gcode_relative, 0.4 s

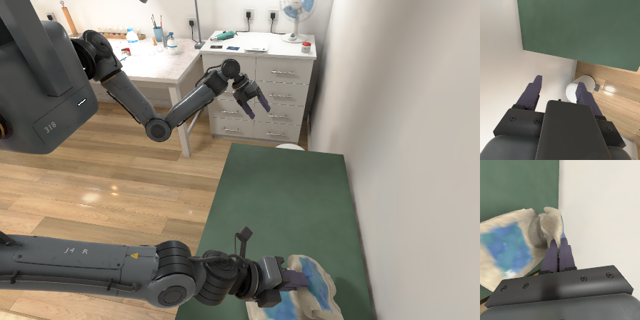R 786 -291 157, 77 32 -55, 51 21 84, 7. L 616 358 159, 58 -7 -81, -80 11 -59, 69. Base. Camera 708 -520 715, -14 71 -69, 98 19 -1

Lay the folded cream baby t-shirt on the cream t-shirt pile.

T1 G91 G1 X-16.5 Y-6.3 Z-16.0 A0.6 B-2.1 C-0.2 S6.0
